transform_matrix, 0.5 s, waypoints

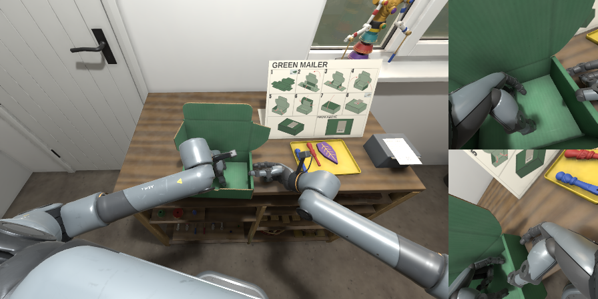R 496 9 827, -8 96 -27, 75 -12 -65, 45, tips 20 2 123, 27 84 125, 6 44 75, -13 40 66. L 464 119 807, -13 -36 -92, -90 -35 26, 39, tips 17 -8 124, 27 -84 125, 6 -44 75, -13 -41 67. Base. Head 15 52. Camera 121 20 1405, 59 16 -79, 26 -97 0
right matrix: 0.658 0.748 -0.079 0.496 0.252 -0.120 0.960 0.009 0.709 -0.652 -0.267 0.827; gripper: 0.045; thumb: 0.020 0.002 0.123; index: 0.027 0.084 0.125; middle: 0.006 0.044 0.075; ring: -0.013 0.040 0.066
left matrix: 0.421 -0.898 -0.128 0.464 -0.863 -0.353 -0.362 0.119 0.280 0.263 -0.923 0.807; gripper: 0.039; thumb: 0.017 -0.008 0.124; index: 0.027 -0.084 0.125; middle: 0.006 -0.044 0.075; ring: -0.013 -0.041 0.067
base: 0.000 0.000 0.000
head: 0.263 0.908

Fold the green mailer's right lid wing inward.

right matrix: 0.654 0.752 -0.078 0.493 0.263 -0.130 0.956 0.006 0.709 -0.646 -0.283 0.817; gripper: 0.028; thumb: 0.005 0.019 0.122; middle: 0.006 0.044 0.074
left matrix: 0.422 -0.897 -0.130 0.463 -0.863 -0.354 -0.360 0.122 0.277 0.264 -0.924 0.790; index: 0.027 -0.085 0.125; ring: -0.013 -0.040 0.067
head: 0.272 0.904
